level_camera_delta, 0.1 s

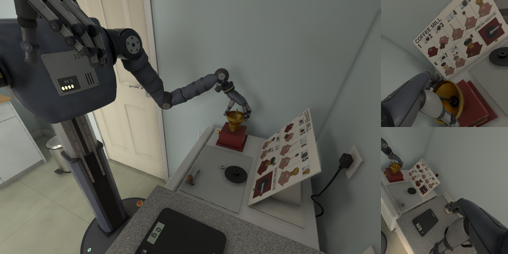R -202 60 301, 0 100 0, 100 0 -3, 96, tips 15 -12 123, 21 106 124, 4 106 125, -13 107 122, -28 104 102. L 238 458 810, -1 100 3, -91 -2 42, 95, tips 16 9 124, 21 -100 126, 4 -101 125, -13 -98 122, -28 -96 107. Base. Camera 626, 0 54 84, 100 0 0

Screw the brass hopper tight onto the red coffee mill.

R501500500500500500500 L500501502498520499485t499477504i499511502m500506500r501504501l500500500 B500500500
